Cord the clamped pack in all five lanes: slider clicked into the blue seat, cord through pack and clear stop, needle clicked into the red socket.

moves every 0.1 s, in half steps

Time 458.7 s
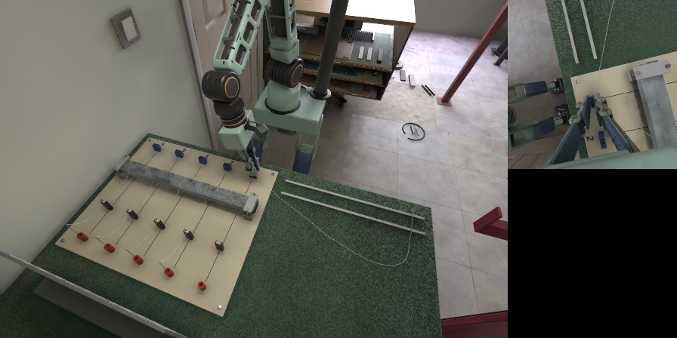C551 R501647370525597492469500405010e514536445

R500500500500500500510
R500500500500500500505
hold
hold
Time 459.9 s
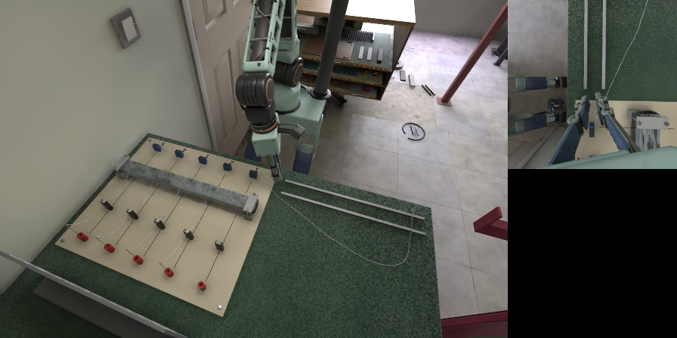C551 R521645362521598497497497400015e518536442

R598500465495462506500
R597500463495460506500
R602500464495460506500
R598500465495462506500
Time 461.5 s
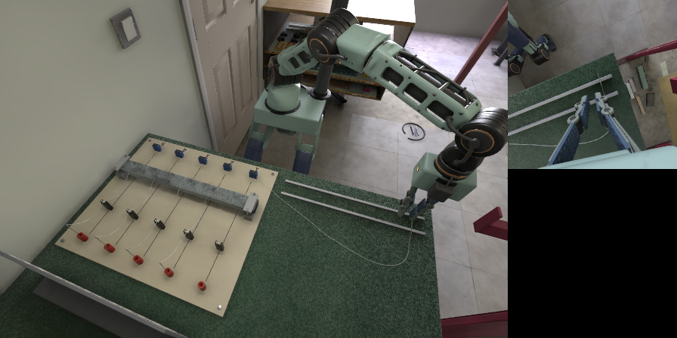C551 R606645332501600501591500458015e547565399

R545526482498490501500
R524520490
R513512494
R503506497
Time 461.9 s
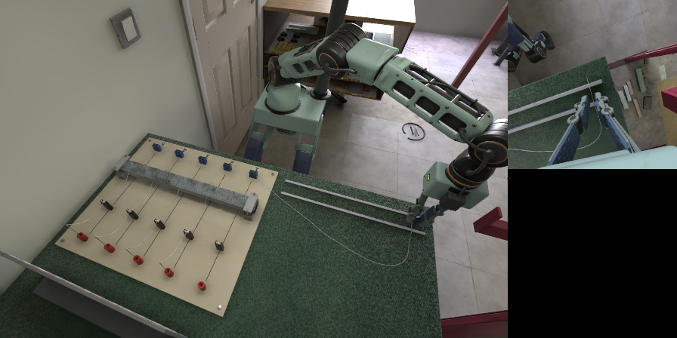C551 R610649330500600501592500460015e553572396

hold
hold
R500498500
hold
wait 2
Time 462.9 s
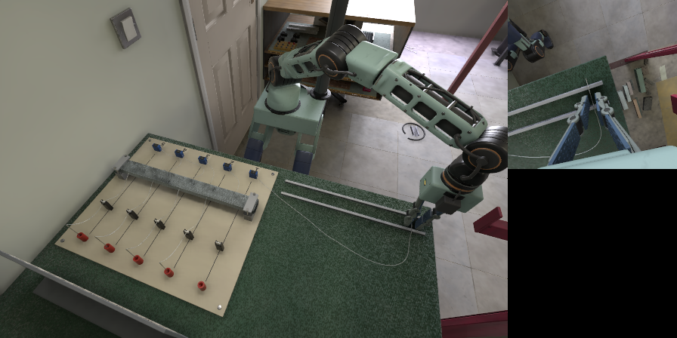C551 R610653330501600500592499460015e553572395

R500508500
hold
hold
R500500500500500500484
hold
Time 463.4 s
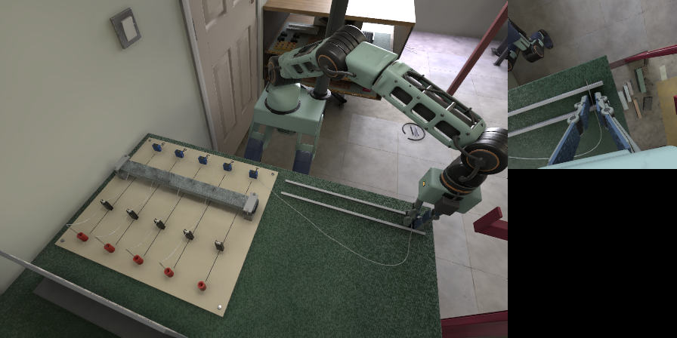C551 R610654330501600500592499460015e553572395

hold
hold
hold
hold
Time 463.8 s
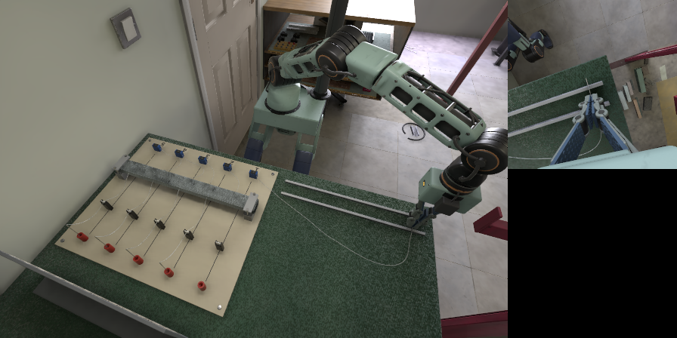C551 R610654330501600500592499460000e553572395

hold
hold
R498482501
R492464501500504500500
R477454501500516500500
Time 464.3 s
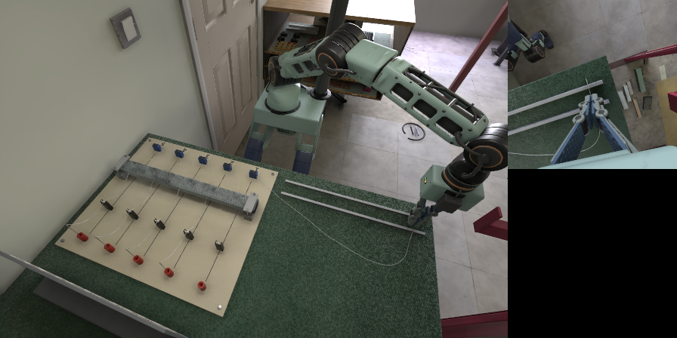C551 R610652330501600500592499460000e552571396

R460456500500530500500
R435464502500552500500
R413474503500572500500
R400478502502584499500
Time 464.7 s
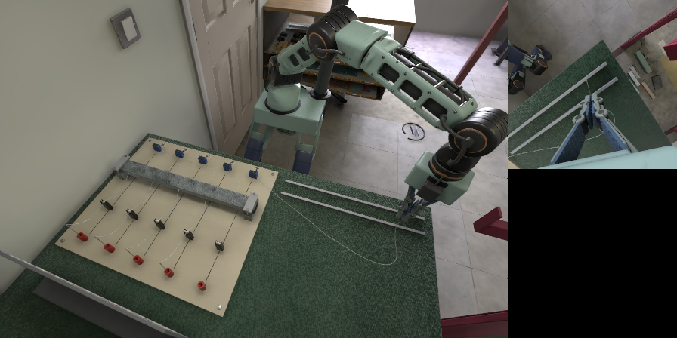C551 R599643330501600500576499435000e545562401

R394478502503592501500e451458532
R392482503501594502500e456462533
R390486505501594502500
R391490507500594500500
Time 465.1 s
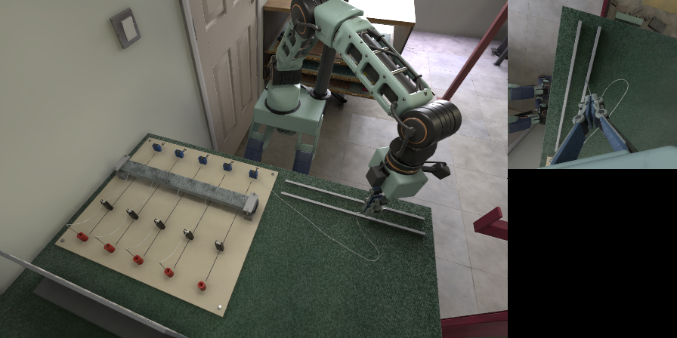C551 R573639331501600500508500400000e536553409

R392492509500594500500
R392496511501594502500
R392500511503592501500
R392502516501592502500
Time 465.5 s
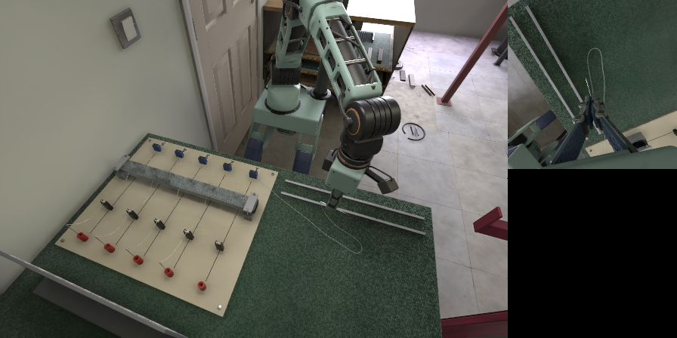C551 R550638333501600500441501419000e530548416

R393500521500590500500
R393500528501588502500
R396500529501582502500
R417500529501564502500
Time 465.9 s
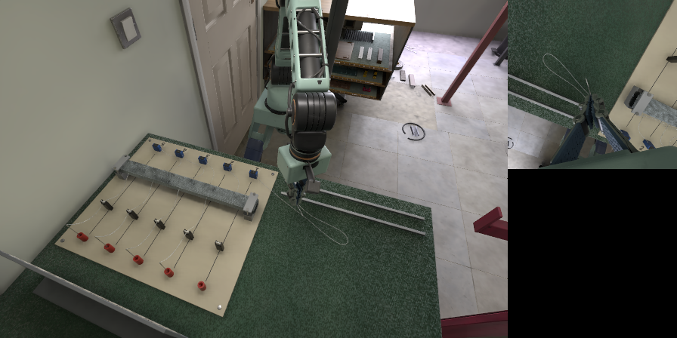C551 R527639338501600500404501472000e526544422

R436500524501548502500
R446502521501542502500e506494511
R445504526500542500500e532494509
R438504543500544500500e547492516
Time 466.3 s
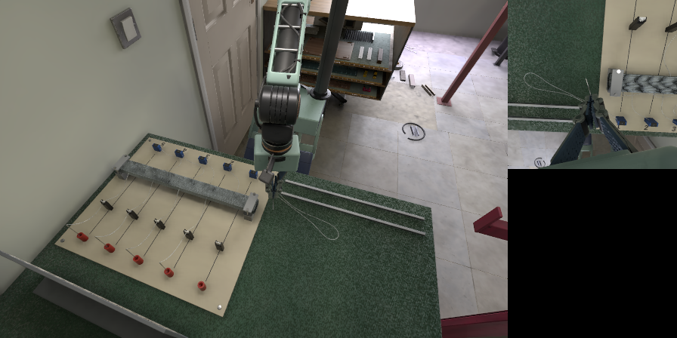C551 R514639344501600500400501506000e528542426

R431504562501542502500e544490526
R436506571501532502500e525486532
R447510565501522502500e508486531
R463520541501512502500
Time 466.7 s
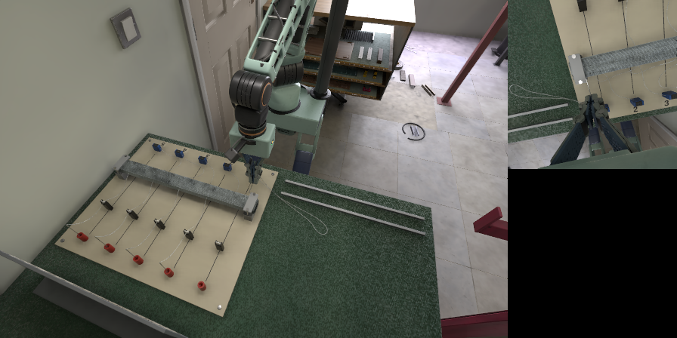C551 R501641358501600499405501531000e534539432

R475528514503506501500
R485524500503502501500
R492514496
R497506499
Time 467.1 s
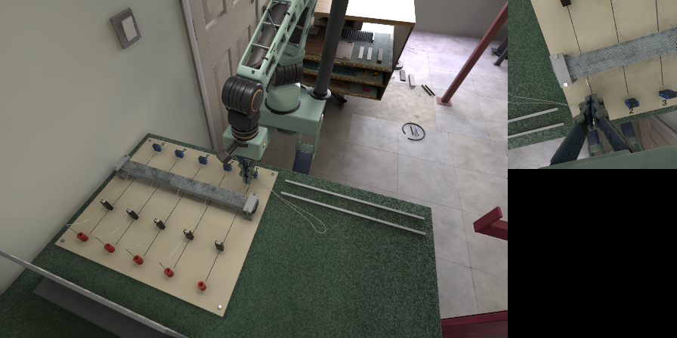C551 R497645359500600500406500533000e534540430

hold
hold
hold
hold
R498500494
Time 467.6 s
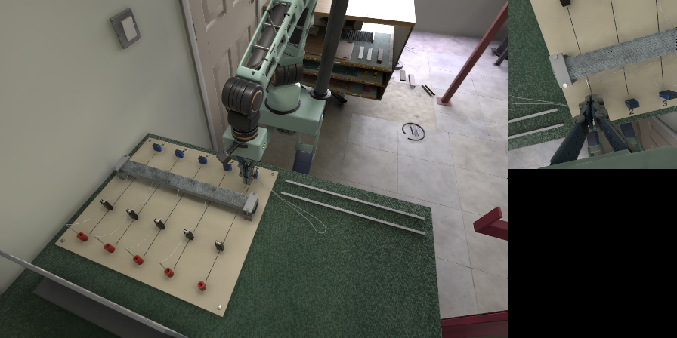C551 R497646359500600500406500533000e534540430

R496500489
R493502479499500498500
R491502471
R489500466
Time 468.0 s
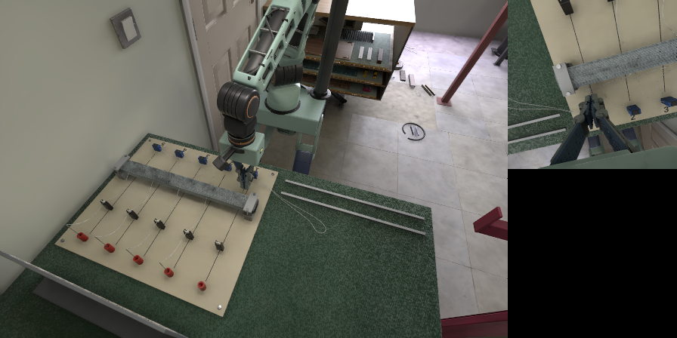C551 R495646354501600500406501533000e533542426

R489500466
R492500475
R495500485
hold
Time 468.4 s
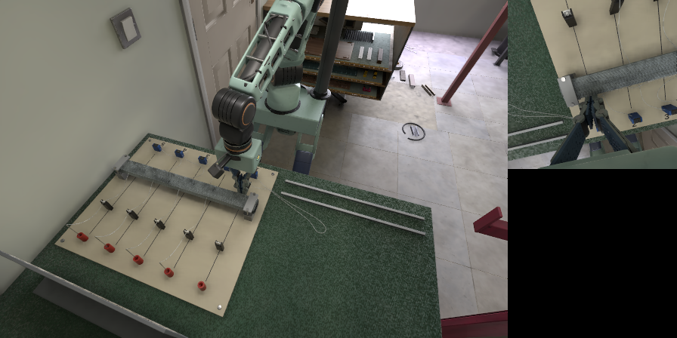C551 R494646349501600499406501533000e533545421

R499500498
hold
hold
R500500500500500500510
R500500500500500500503
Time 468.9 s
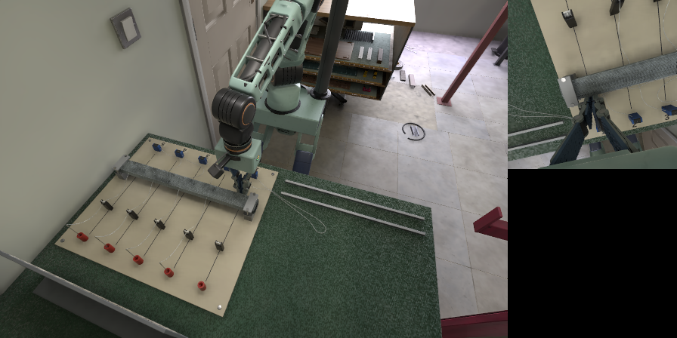C551 R494646349501600499406501533008e533545421

R501500504498500501500
R504502513496500501500
R507500521494500502500
R508500525494500502500
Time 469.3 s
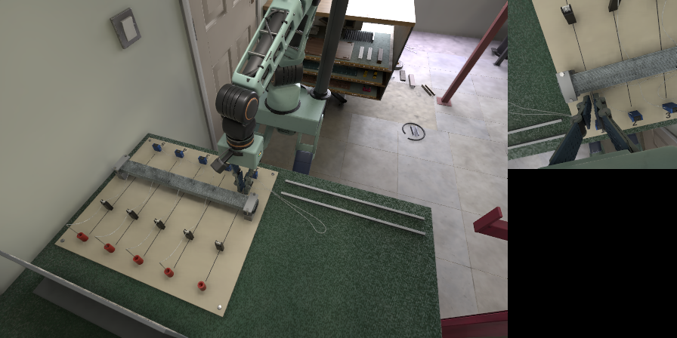C551 R495646352500600496406501533008e533543424

R507502521495500504500
R504502513
R502500508498500501500
hold
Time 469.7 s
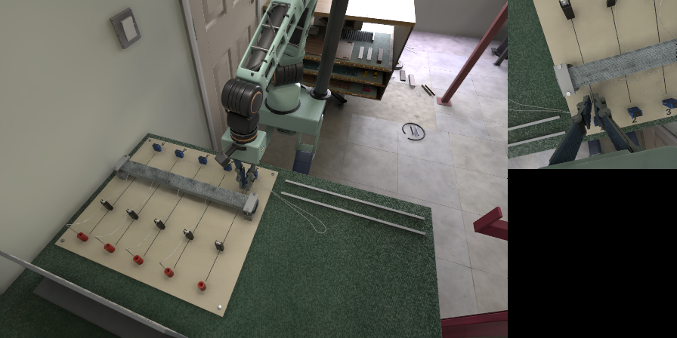C551 R496646355499600494406501533008e533540429

hold
hold
R499500498500500500492
hold
R500500500
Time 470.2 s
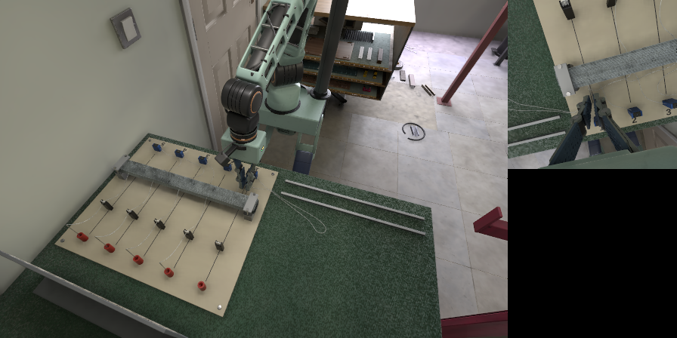C551 R496646355499600494406501533008e533540430

hold
hold
hold
hold
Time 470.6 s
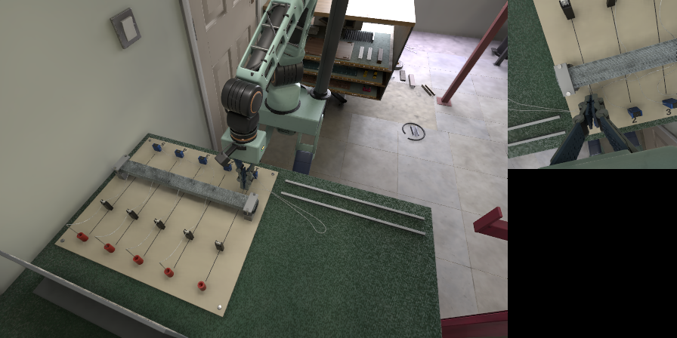C551 R496646355499600494406501533001e533540430

hold
hold
hold
R499498498504500499500
R498496492510500497500
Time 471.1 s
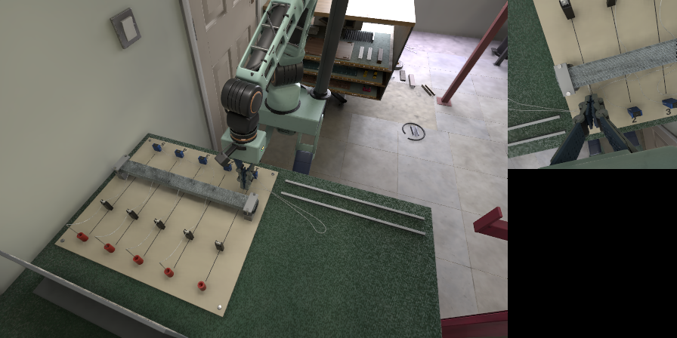C551 R496646355499600495406501533000e533541429

R495498485510500497500
R492500475506500498500
R490500476
R495500483
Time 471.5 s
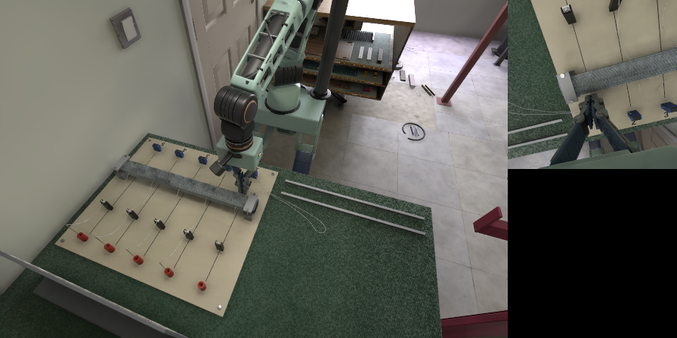C551 R494646350501600500406501533000e533544422

R497500490
hold
hold
hold
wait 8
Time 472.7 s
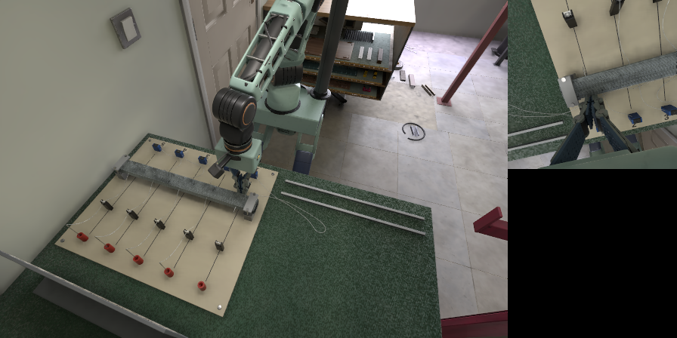C551 R494646349501600499406501533000e533545421

R500500500502500499510
R500500500502500499505
hold
hold
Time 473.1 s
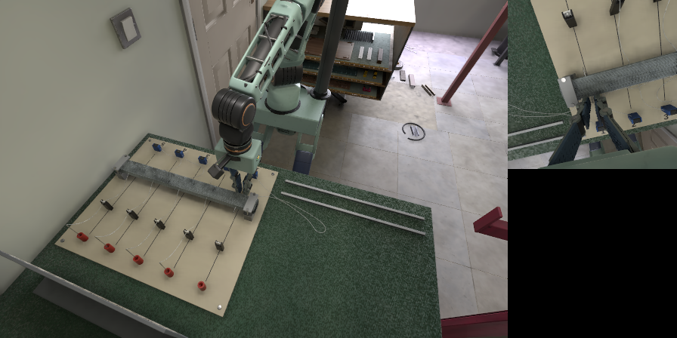C551 R494646349501600500406501533011e533545420

R500498500
R501488502
R501472504
R499464496498500501500
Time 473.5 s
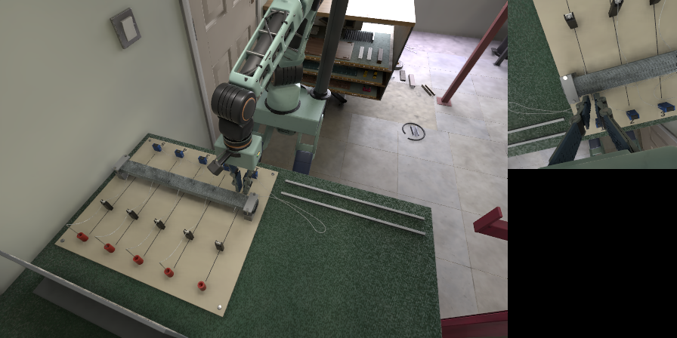C551 R494642349501600500406501533011e533544422

R492462482
R483474453496502501500
R475490428494502502500
R476508430494500502500
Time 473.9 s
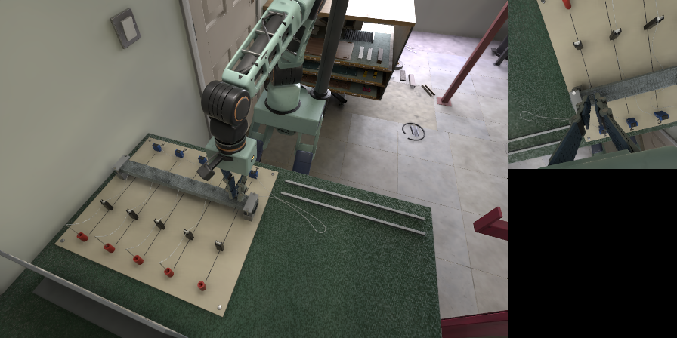C551 R490637338500600497406501534011e532547417

R481518445
R488530470496500501500
R495542491
R501534502
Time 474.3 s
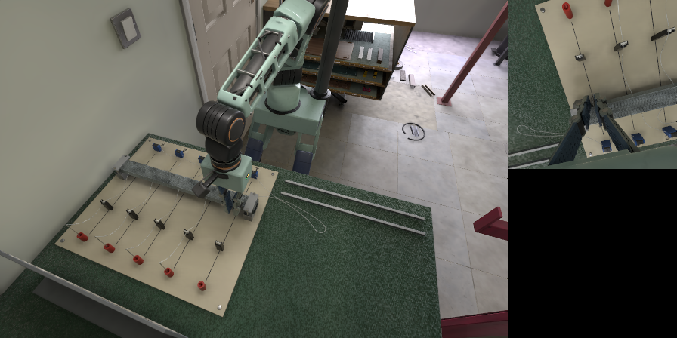C551 R488644333499600495406501534011e530552409

R503520503
R503508501
hold
hold
R500500500500500500489
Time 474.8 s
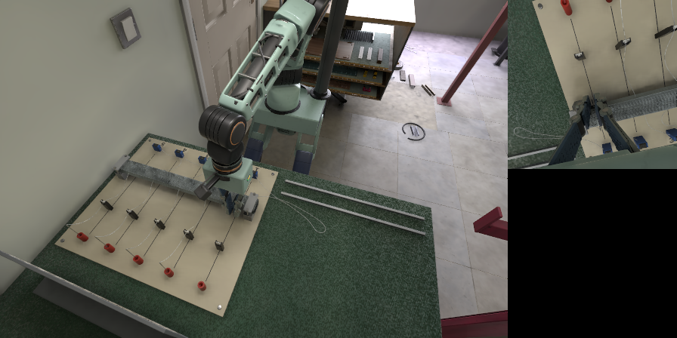C551 R488646333499600495406501534011e531552409

hold
hold
hold
hold
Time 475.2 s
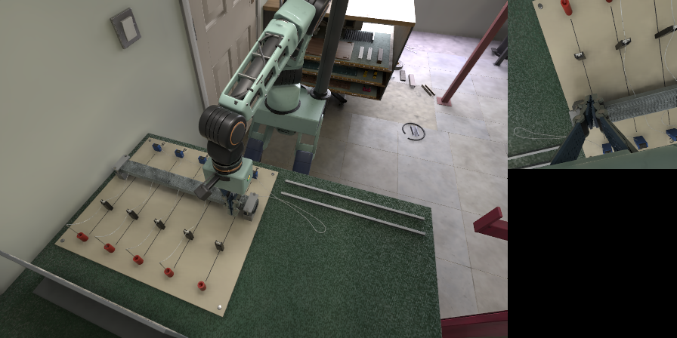C551 R488646333499600495406501534000e531552409

hold
hold
hold
R497500490
R493500479
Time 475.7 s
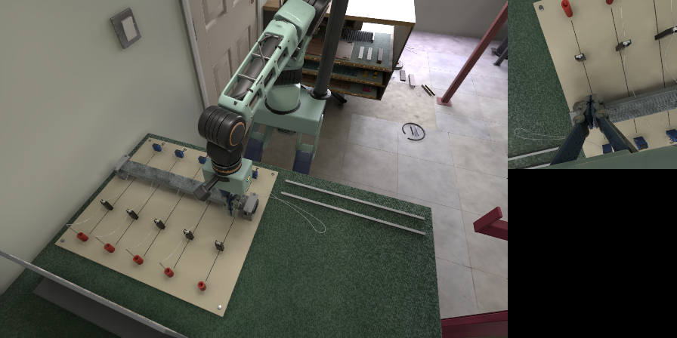C551 R488646332499600495406501534000e531553409

R488502468
R486500462
R488500468
R493500477
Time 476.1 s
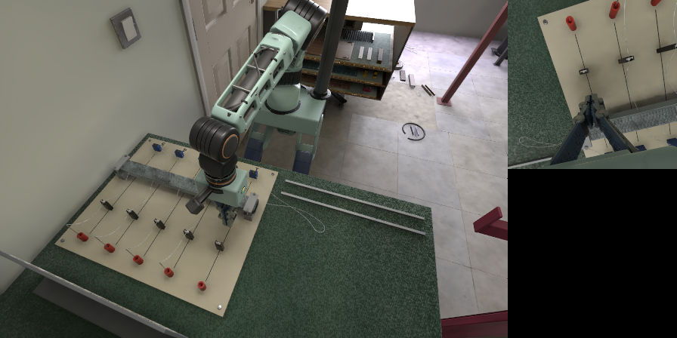C551 R485646325499600495406501534000e528558403

R496500489
R499500496500500500510
R499500498500500500503
R501500502
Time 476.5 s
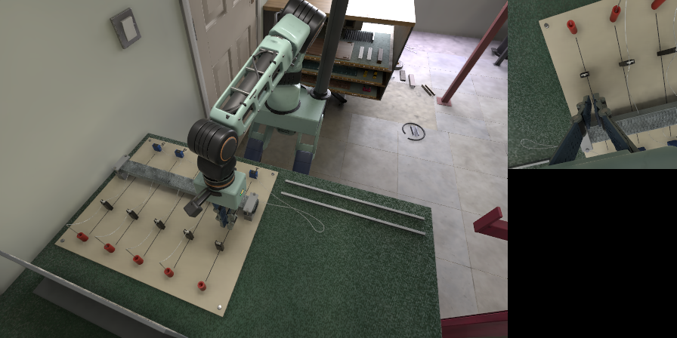C551 R485646324499600495406501534008e527559402

R504500513494500502500
R510500526490500503500
R514500538489500504500
R513502540489500504500
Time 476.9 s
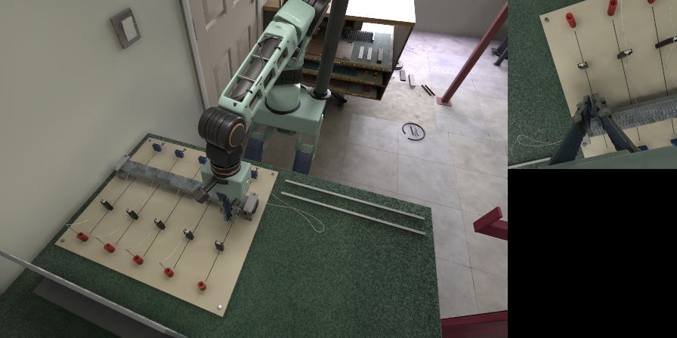C551 R487646330497599488406501534008e530553409

R510502530490500503500
R505500517
hold
R501500502501500502500
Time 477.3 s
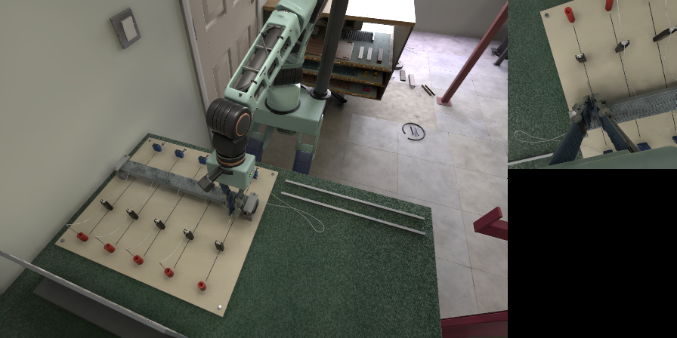C551 R488646333496599485406501534008e532548415

R500500500500500500492
R500500500500500500500
hold
hold
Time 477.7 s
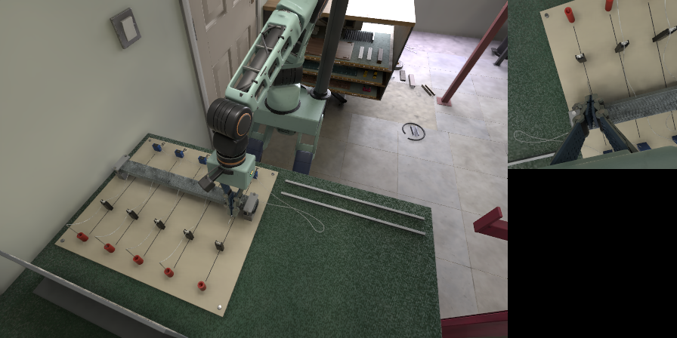C551 R488646333496599485406501534000e532548415

hold
hold
R498498494492500502500
R496496487487500504500
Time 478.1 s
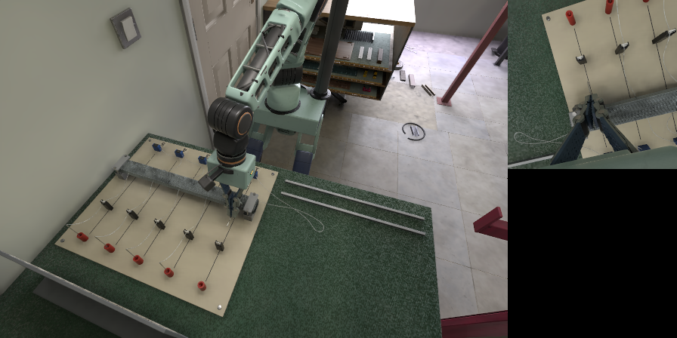C551 R488646333495598482406501534000e532548416

R492496475487500504500
R488498462489500506500
R487500460
R489498466
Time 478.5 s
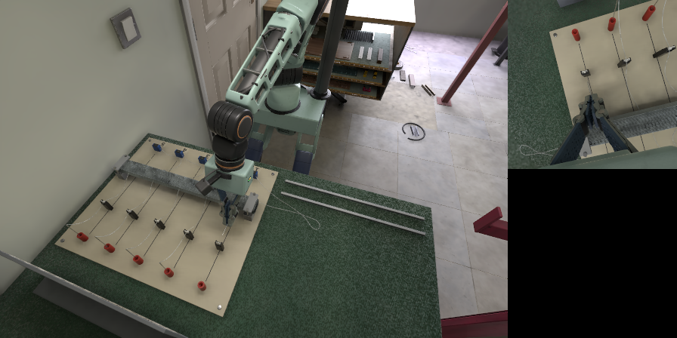C551 R486646325492597476406500534000e532549414

R491498478
R494500489
R499500496
R501500497
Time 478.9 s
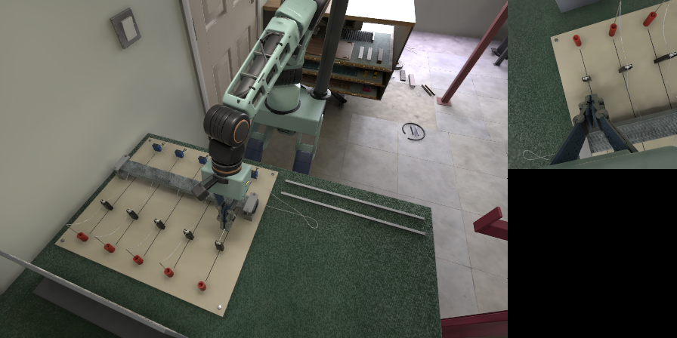C551 R484646323492597476406501534000e532551412

hold
hold
hold
R499500498
R498500494
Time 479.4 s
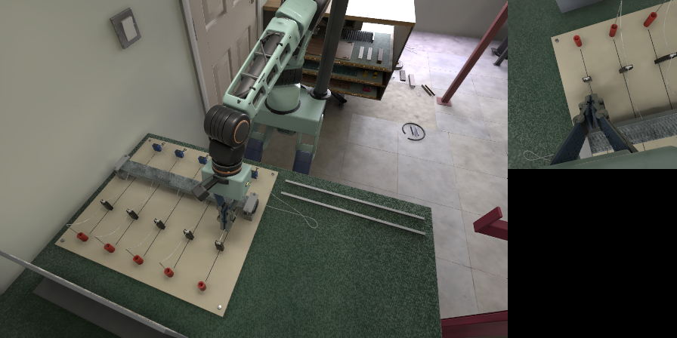C551 R485646322492597476406500534000e532551411

R498500492499500498500
R497502490
hold
hold
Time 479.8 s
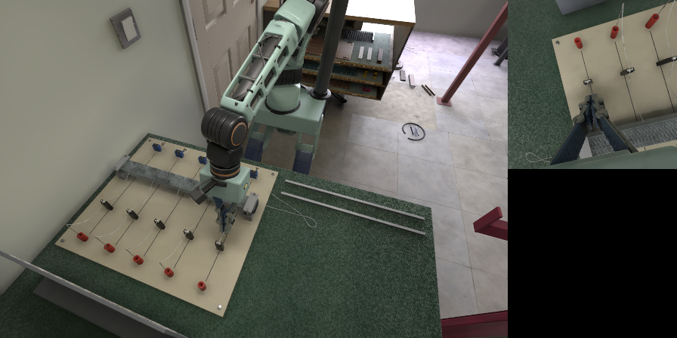C551 R484646321493597475406501534000e531552410

hold
hold
R498500492
R495498485
R493500479
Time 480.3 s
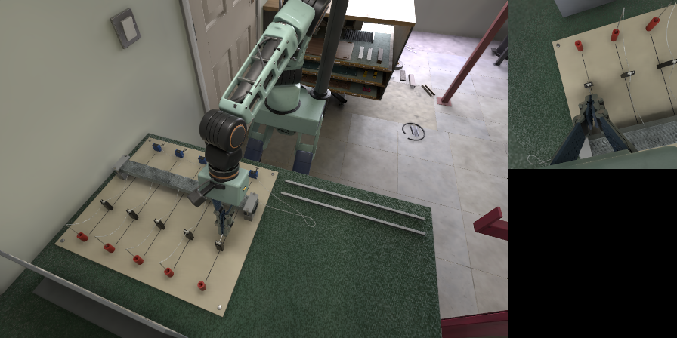C551 R483646319493597476406501534000e530553409

R493500479
R495500483
R497500490
R499500496
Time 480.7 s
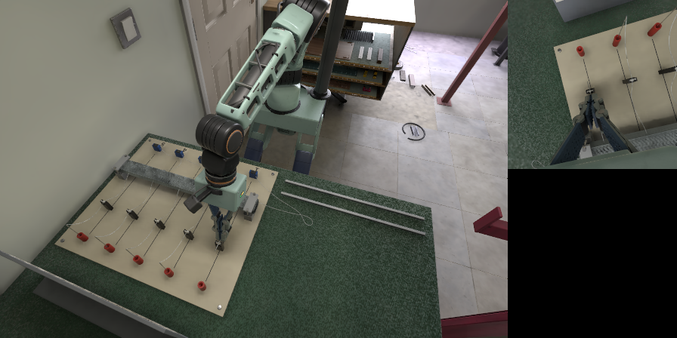C551 R482646316493597475406501534000e529555406

hold
hold
hold
R500500500500500500510
R500500500500500500507
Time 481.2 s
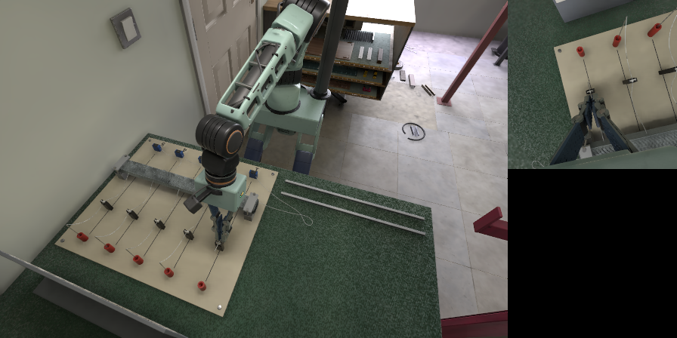C551 R482646316493597475406501534009e529555406

hold
hold
R501502504496500501500
R504504511490500503500
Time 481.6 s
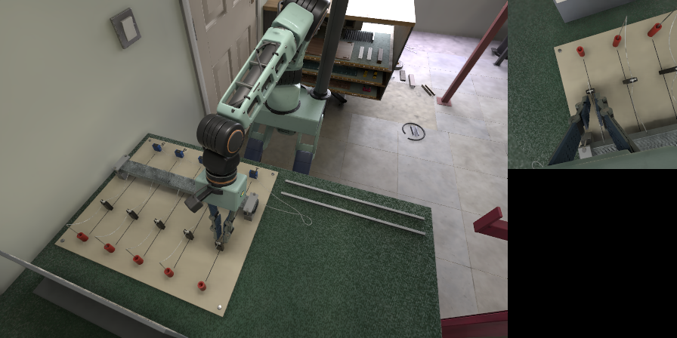C551 R483646316492596473406501534013e530555407

R507508521483500507500
R509512529476500510500
R512514532473498508500
R509510529477500507500
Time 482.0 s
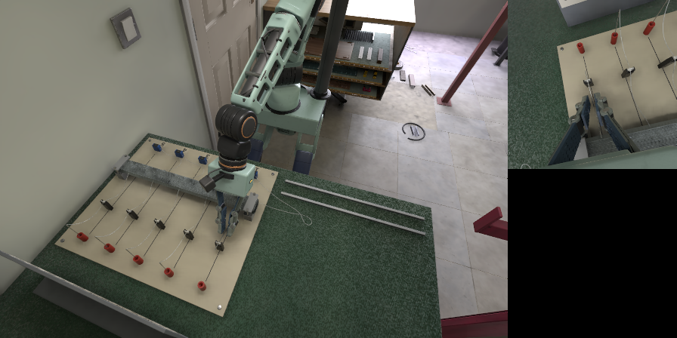C551 R484649322486589457406501533013e532546418

R504508520485500507500
R504506511492500502500
R502502506498500501500
hold
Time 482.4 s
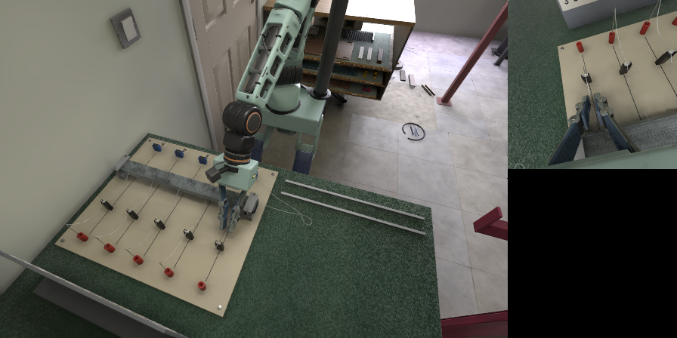C551 R485650325484587453406501533013e532543423

R502500499500500500500
hold
hold
R500500500500500500487
hold
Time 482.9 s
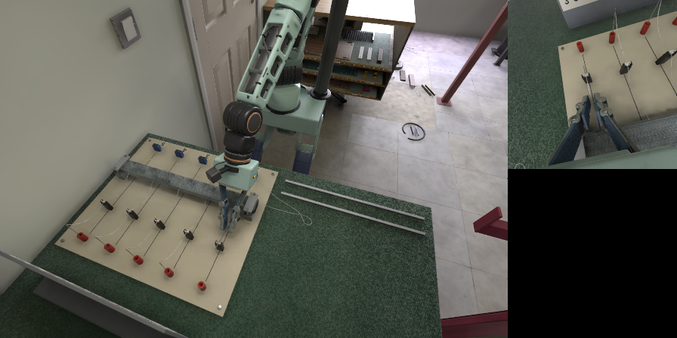C551 R485650325484587453406501534008e532543423

hold
hold
hold
hold
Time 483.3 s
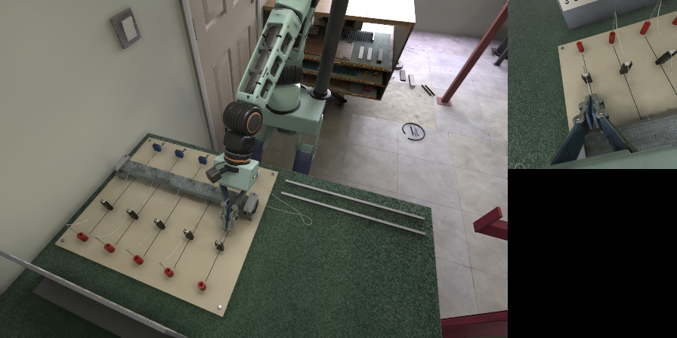C551 R485650325484587453406501534000e532543423

R499498498502500499500
R498494492508500498500
R496490487515500495500
R494488481521500493500
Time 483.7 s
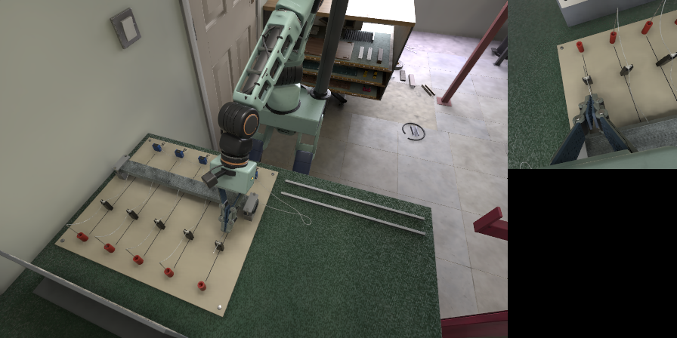C551 R485648323487591460406501534000e532545420

R490488476523500493500
R490492474519500494500
R490496474515500495500
R493498479
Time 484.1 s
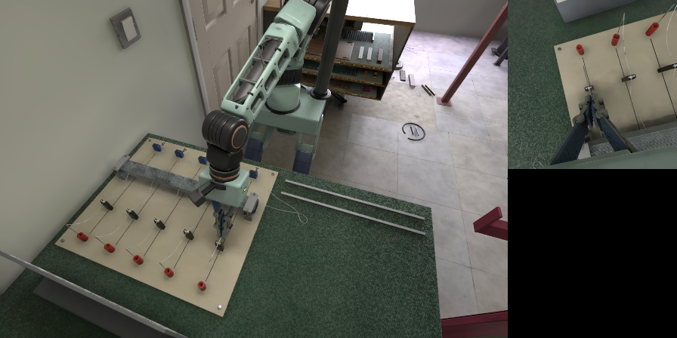C551 R482646317491596472406500533000e531552409

R496500487502500499500
hold
R499500498
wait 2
R500498500500500500510
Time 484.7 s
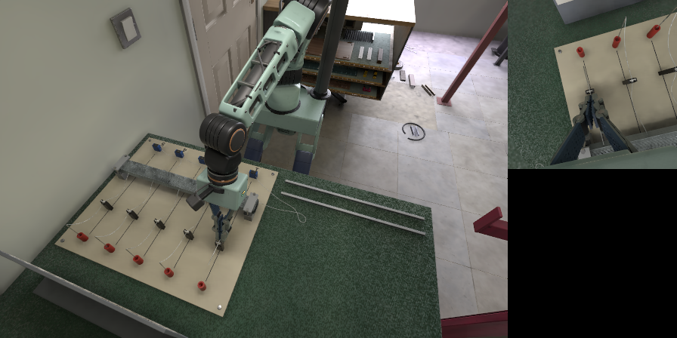C551 R482646316491596472406501533000e530554408

R500498500500500500507
R500500500
hold
R501494504
